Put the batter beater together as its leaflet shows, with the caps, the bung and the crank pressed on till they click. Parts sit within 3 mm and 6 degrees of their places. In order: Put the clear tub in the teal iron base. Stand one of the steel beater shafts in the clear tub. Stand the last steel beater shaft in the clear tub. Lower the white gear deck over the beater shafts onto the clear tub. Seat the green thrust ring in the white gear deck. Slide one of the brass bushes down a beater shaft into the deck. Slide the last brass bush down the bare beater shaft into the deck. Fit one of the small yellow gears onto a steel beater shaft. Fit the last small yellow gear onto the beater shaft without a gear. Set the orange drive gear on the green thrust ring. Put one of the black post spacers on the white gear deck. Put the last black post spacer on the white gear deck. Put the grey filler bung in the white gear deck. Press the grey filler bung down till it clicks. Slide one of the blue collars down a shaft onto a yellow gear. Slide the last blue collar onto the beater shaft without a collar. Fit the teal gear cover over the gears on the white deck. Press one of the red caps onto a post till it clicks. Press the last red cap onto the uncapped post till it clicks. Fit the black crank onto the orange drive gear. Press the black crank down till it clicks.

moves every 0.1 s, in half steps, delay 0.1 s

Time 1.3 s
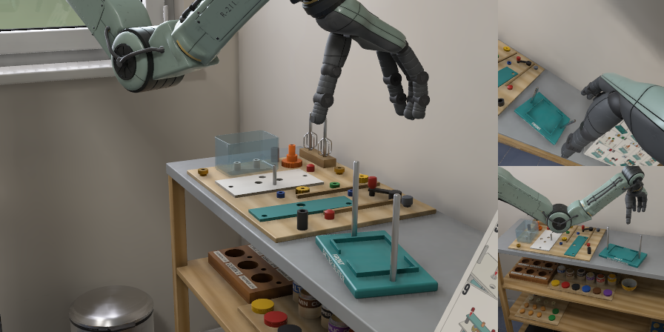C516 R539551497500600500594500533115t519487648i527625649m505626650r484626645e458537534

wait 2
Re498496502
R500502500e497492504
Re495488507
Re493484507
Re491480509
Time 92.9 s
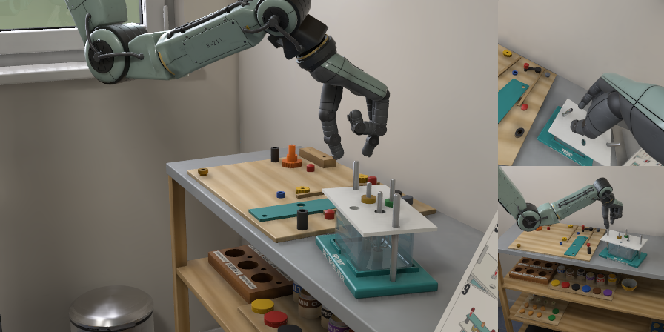C516 R538573536500600500599500516017t520531649i520582650m508552589r487548580e436542569

R447508597502524502500
R445514597502524500500
R443518596500524500500
R443522594500522502500
R443522592500522502500
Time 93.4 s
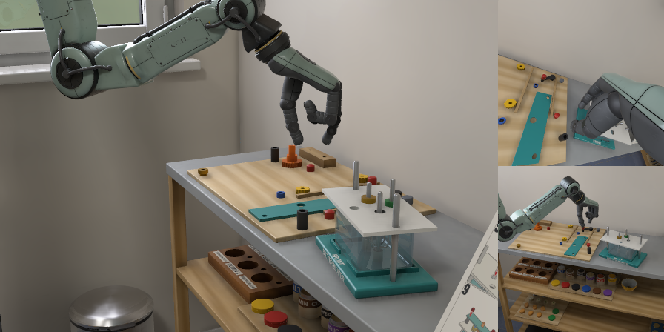C516 R523576562500600499600500493017t520531649i520582650m508552589r487548580e413549585

R442524590502522500500
R442526588502520500500
R442528586500520502500
R444528583500520502500
R445528579502520500500
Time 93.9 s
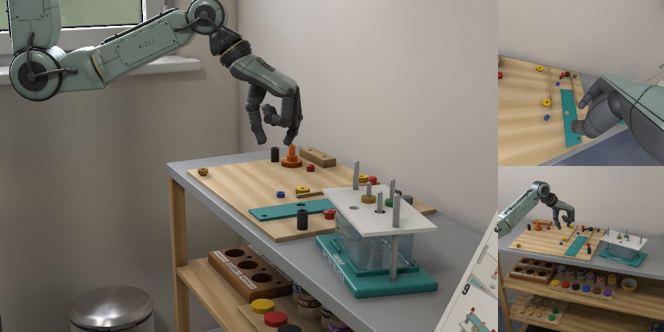C516 R507583587500600499596500472017t520531649i520582650m508552589r487548580e393550588

R445528575502518500500
R446526573502518502500
R448526571502518502500
R448528569502516502500
R446530569502516502500
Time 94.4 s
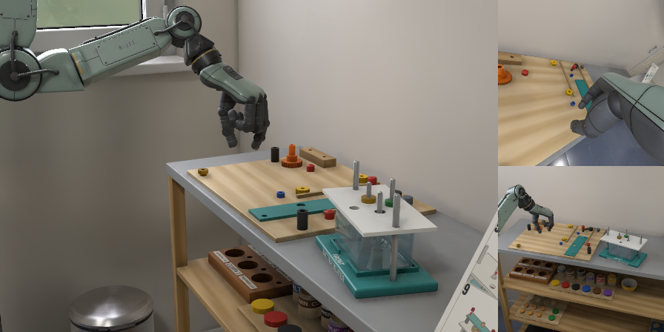C516 R492590607501600499590499455017t520531649i520582650m508552589r487548580e385549581

R446532569502516502500
R446532569502516502500
R446534569500516504500
R449532563500516504500
R458530553502512504500
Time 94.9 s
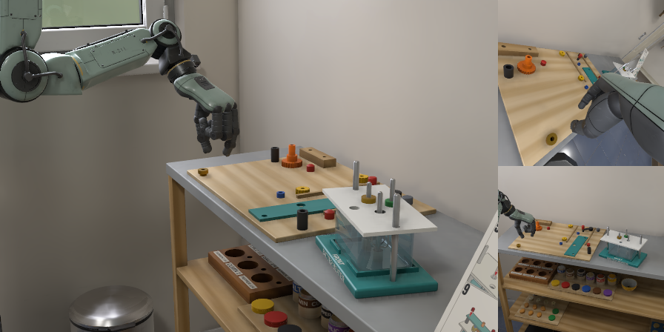C516 R477599626501600499581498442017t520531649i520582650m508552589r487548580e391549578

R470524538502508504500
R482516520
R493510509502502502500
hold
R500500500500500502500
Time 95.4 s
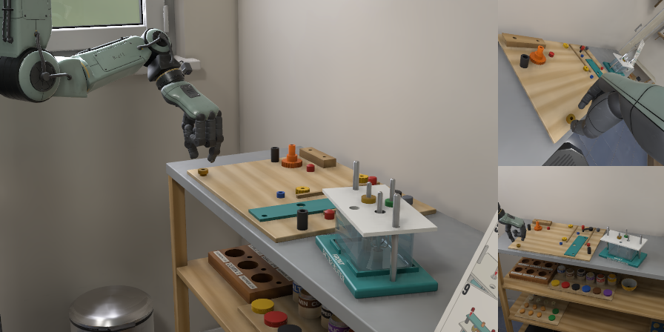C516 R471603633501600500578499437017t520531649i520582650m508552589r487548580e393550579

hold
hold
R500508500
R500516500
R498526500
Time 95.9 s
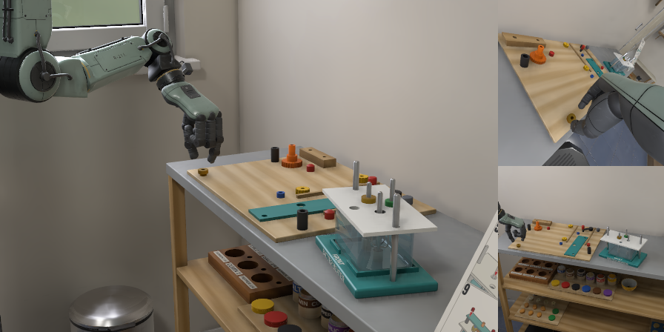C516 R471605633500600500578500437017t520531649i520582650m508552589r487548580e394550580

R498534500
R500530500
R500520500
hold
hold
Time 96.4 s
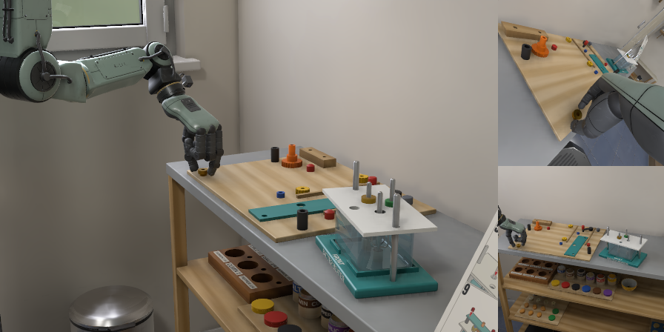C516 R471611633500600500578500437017t520531649i520582650m508552589r487548580e394550580

Rt500503500i500497500
Rt500506500i501494500
hold
Rt500505500i501494500
Rt499505500i500494500
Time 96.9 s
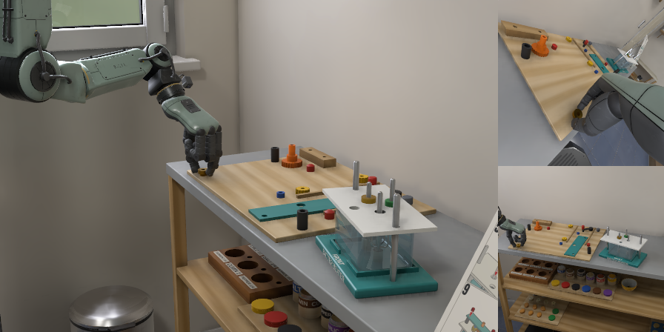C516 R471611633500600500578500437010t520536649i521576650m508552589r487548580e394550580

Rt500501499i500498499
Rt500505498i500495498r500500499
R500502500t501509497i501492497m500500497r500500497
Rt501511497i501490497m500500496r500500496
Rr500500496
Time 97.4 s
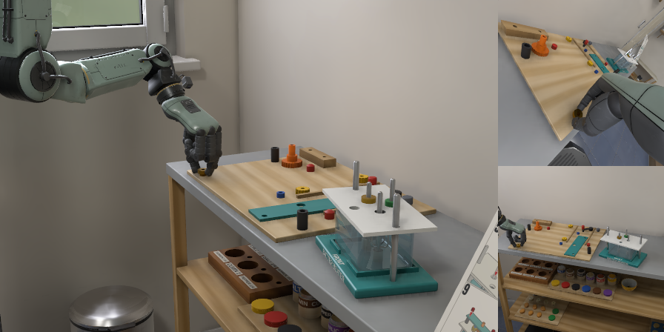C516 R471612633500600500578500437007t520538648i521574650m508552587r487548577e394550580

Rm500500496r500500496
Rm500500496r500500497
Rm500500496r500500497
R500498500m500500496r500501497
R502492498
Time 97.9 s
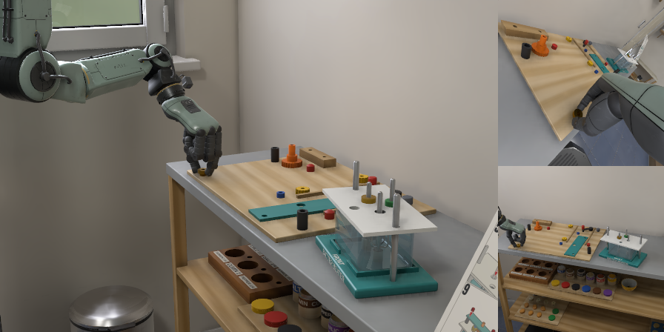C516 R471611633500600500578500437007t520538648i521574650m509553581r487548572e394550580

R505484493m500500496r500501497
R516478480500498500500
R528474464500496500500
R540470445500494500500m500501498r500502498
R550466433500490500500
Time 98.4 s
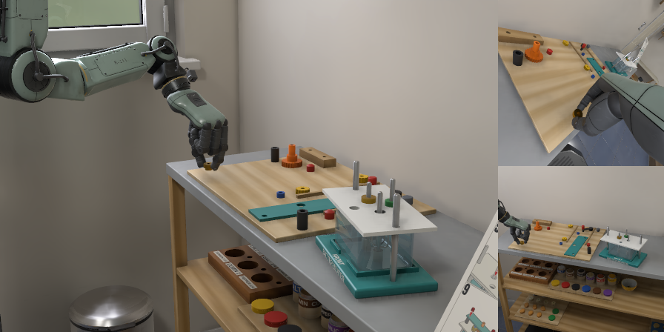C516 R477605625500600500580501440007t520538648i521574650m509553576r487550568e390549578

R554466429500490498500
R553468425498490498500
R553468425498490498500
R555468425500490498500
R555470423500490498500
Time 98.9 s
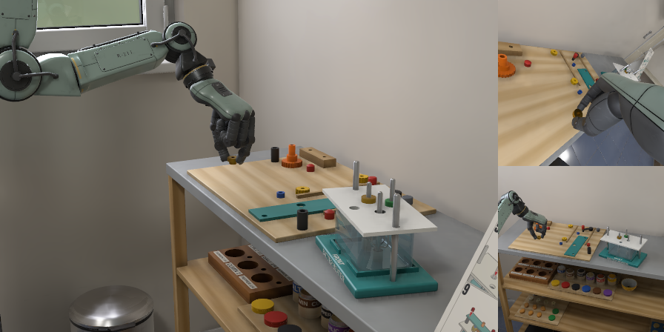C516 R492596605499600501586501448007t520538648i521574650m509554575r487551567e386549583

R555470421498490498500
R555468419498490498500
R558466416498490498500
R558468414498490498500
R556470415498488498500
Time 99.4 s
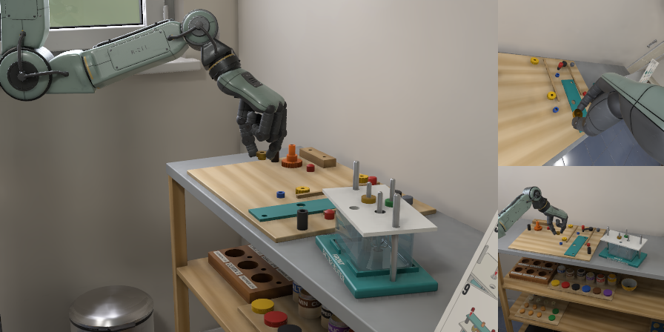C516 R507588582499600501590501457007t520538648i521574650m509554575r487551567e395550589

R556470415500488498500
R556470413500490498500
R554470411498490498500
R552472411498488498500
R552472411498488500500
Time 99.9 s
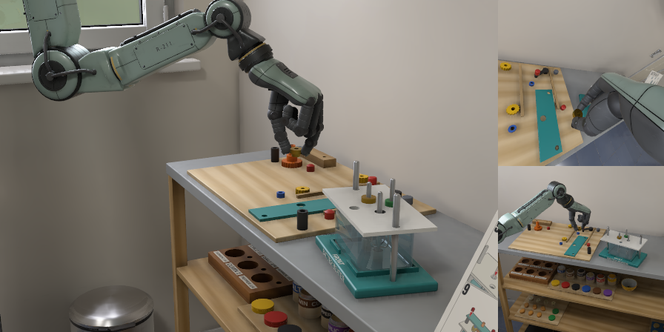C516 R521581560500600501594500467007t520538648i521574650m509554575r487551567e410550587

R551472409498488500500
R551474409500488498500
R549476407500488498500
R547476408500488500500
R547478408498488500500
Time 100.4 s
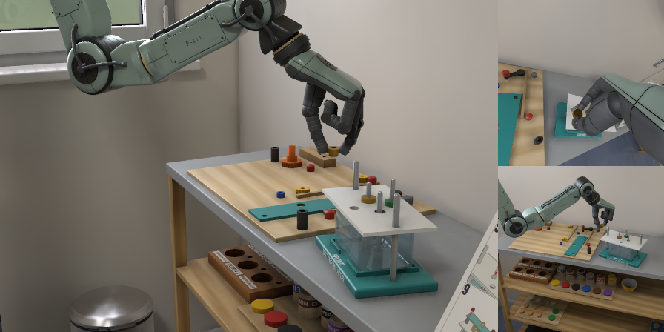C516 R536573532499600501598501480007t520538648i521574650m509554575r487551567e434543571

R545484406498488498500
R543492408500488498500
R538500417500490498500
R530510432498492498500
R519518455498494498500
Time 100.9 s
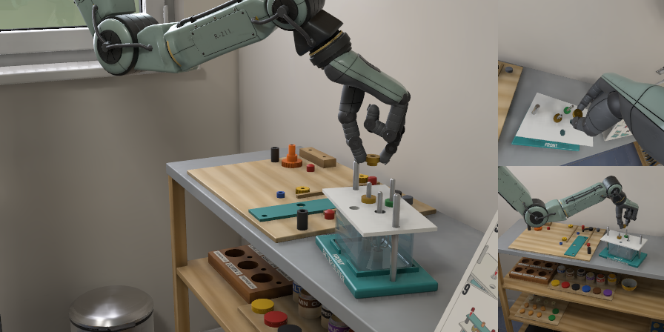C516 R547572509499600501600501491007t520538648i521574650m509554575r487551567e448532555

R510520481
R501516496
R500508500
hold
hold
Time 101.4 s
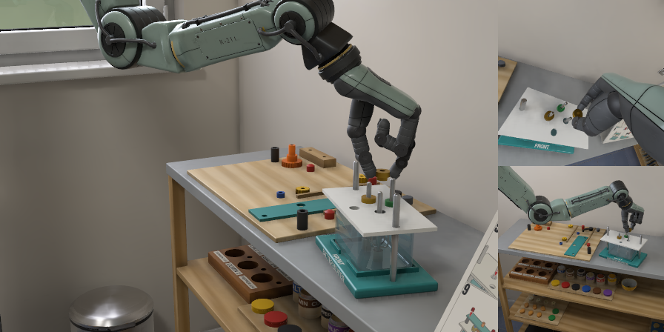C516 R549575506500600500600500492007t520538648i521574650m509554575r487551567e449530553

hold
hold
R498502502
R498506502
R498510502
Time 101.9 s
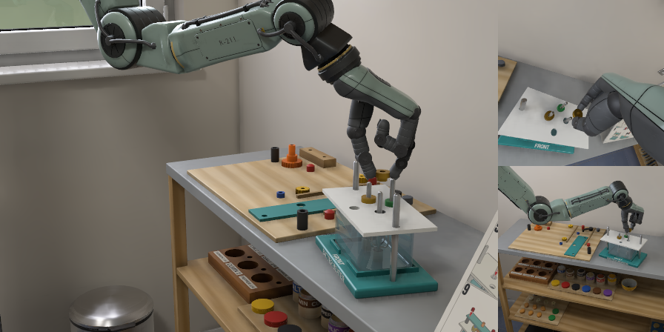C516 R549576506500600500600500492007t520538648i521574650m509554575r487551567e449531554

R500512502
R500512502
R500510502
R498510500
R498508500
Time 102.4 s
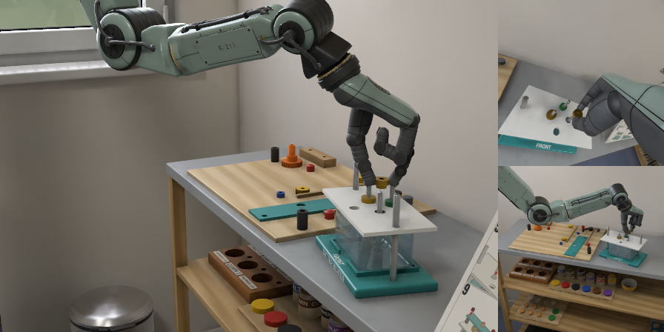C516 R549579506500600500600500492007t520538648i521574650m509554575r487551567e449531554

R500506500
R502504500
R500504500
R500506500
R500508500
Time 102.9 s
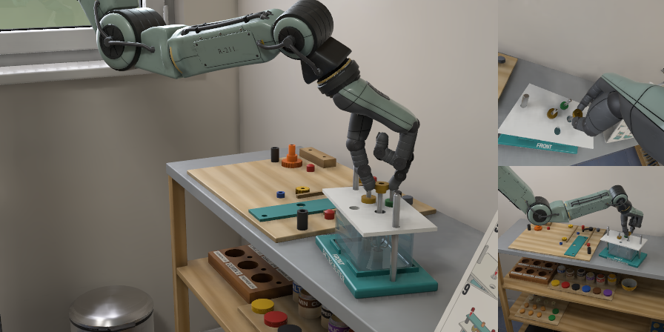C516 R549581506500600500600500492007t520538648i521574650m509554575r487551567e449531554

R500508500
R500508500
R500510502
R500508502
R500510500
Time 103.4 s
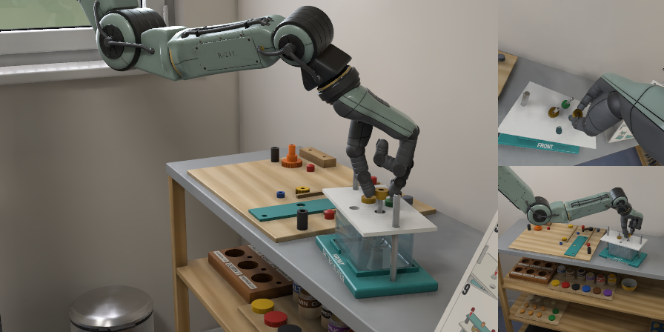C516 R549584506500600500600500492007t520538648i521574650m509554575r487551567e448531554

R500510500
R500510500
R500508500
R500508500
R500510500
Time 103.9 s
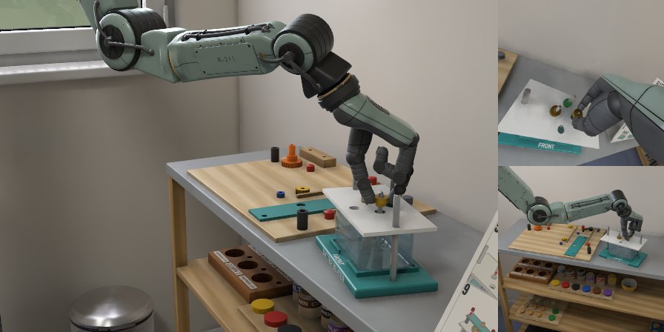C516 R549586506500600500600500492007t520538648i521574650m509554575r487551567e448531554

R500510500
R498510500
R500508500
R500506500
R500502500
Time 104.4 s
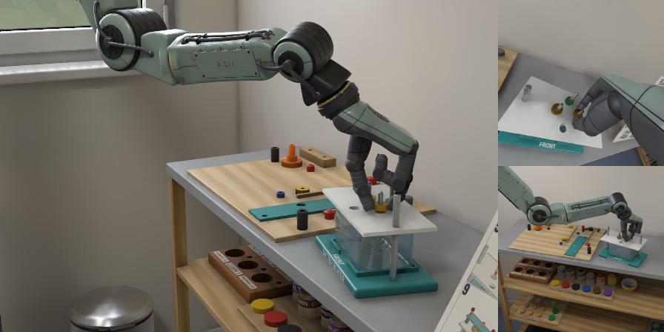C516 R549589506500600500600500492007t520538648i521574650m509554575r487551567e448531554

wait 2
Rt500505499i501495499
Rt500499500i500499500
Ri500501500
hold
Rt500500499i500502500
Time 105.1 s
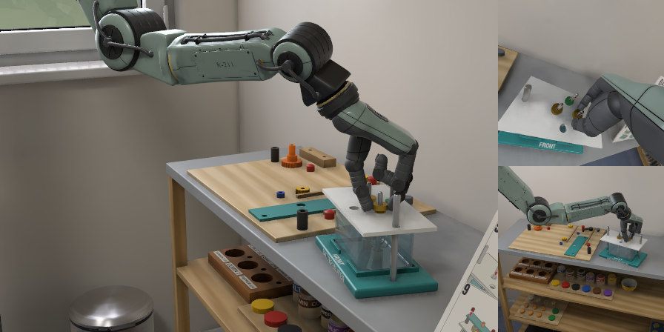C516 R549589506500600500600500492010t519536649i521575650m509554575r487551567e448532554

Rt500499500
Rt500497500i499505500
hold
Ri499505500
Ri499504500
